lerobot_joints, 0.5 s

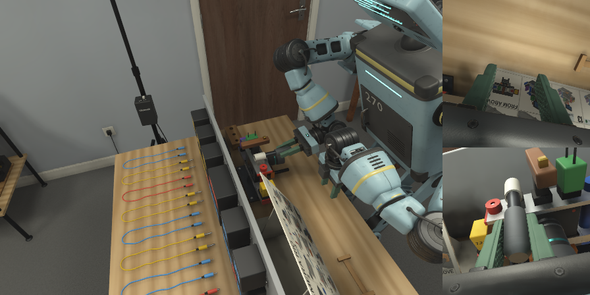R joints 124 -7 -142 127 -156 106 154, 448 -50 191, 97 0 -25, 0 -100 0, 27. L joints 87 40 -75 128 75 -100 85, 361 144 170, 0 0 -100, -1 100 0, 49. Torso joints 455. Base. Camera 781 654 937, -11 -73 -68, -97 24 -9
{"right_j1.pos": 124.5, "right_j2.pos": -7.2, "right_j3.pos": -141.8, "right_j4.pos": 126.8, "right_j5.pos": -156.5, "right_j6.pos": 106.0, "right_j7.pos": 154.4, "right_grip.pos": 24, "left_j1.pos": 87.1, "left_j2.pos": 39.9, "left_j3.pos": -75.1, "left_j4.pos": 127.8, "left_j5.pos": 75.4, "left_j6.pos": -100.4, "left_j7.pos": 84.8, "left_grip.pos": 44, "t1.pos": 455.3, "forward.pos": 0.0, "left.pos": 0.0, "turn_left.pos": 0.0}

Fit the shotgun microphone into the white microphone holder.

{"right_j1.pos": 126.2, "right_j2.pos": -5.7, "right_j3.pos": -143.2, "right_j4.pos": 121.9, "right_j5.pos": -157.9, "right_j6.pos": 98.8, "right_j7.pos": 152.8, "right_grip.pos": 0, "left_j1.pos": 87.0, "left_j2.pos": 39.9, "left_j3.pos": -75.1, "left_j4.pos": 127.8, "left_j5.pos": 75.3, "left_j6.pos": -100.3, "left_j7.pos": 84.7, "left_grip.pos": 44, "t1.pos": 455.6, "forward.pos": 0.0, "left.pos": -0.1, "turn_left.pos": 0.0}
